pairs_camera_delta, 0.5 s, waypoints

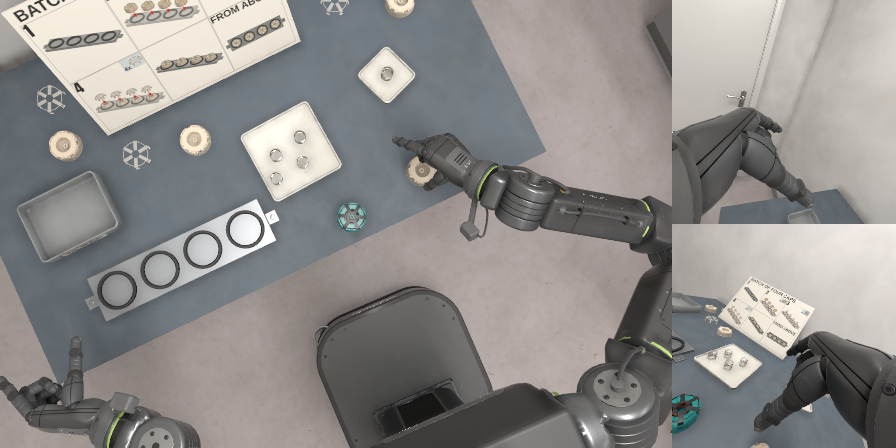R 128 -101 981, -48 -2 88, -57 -76 -32, 61, tips 13 -11 103, 13 89 104, 5 37 63, -8 34 56, -18 33 50. L -377 177 746, -52 -73 45, 85 -46 24, 60, tips 13 11 103, 13 -88 104, 5 -36 63, -9 -34 55, -18 -33 50. Base. Camera 1149, 1 -5 -100

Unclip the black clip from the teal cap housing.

R: position x=-9 y=+33 z=-8 rotation rx=-28.5 ry=-6.3 rz=+7.8 grip=+1 thumb thumb_x=+0 thumb_y=+0 thumb_z=+0 index index_x=+0 index_y=+0 index_z=+0 middle middle_x=+0 middle_y=+0 middle_z=+0 ring ring_x=+0 ring_y=+0 ring_z=+0 little little_x=+0 little_y=+0 little_z=+0 | L: position x=+0 y=+0 z=+0 grip=+1 thumb thumb_x=+0 thumb_y=+0 thumb_z=+0 index index_x=+0 index_y=-1 index_z=+0 middle middle_x=+0 middle_y=+0 middle_z=+0 ring ring_x=+0 ring_y=+0 ring_z=+0 little little_x=+0 little_y=+0 little_z=+0 | base forward=+0 left=+0 turn_left=+0.0
